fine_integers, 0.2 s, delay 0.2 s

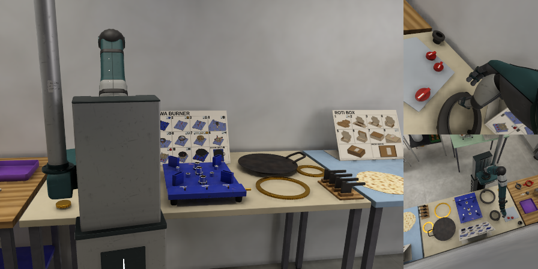R 609 -16 952, -1 0 -100, 100 -6 -1, 44, tips 15 17 125, 24 76 125, 7 76 125. Base. Camera -1115 62 1464, 92 -29 -26, -29 -96 3
60908,-1633,95167,-22794,-21573,84,4395,1523,1719,12461,2422,7623,12522,673,7605,12537,0,0,0

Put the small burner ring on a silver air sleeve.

68299,5827,95100,-21438,-22893,-34,4419,1533,1606,12463,2422,7648,12515,689,7685,12533,5,-1,4
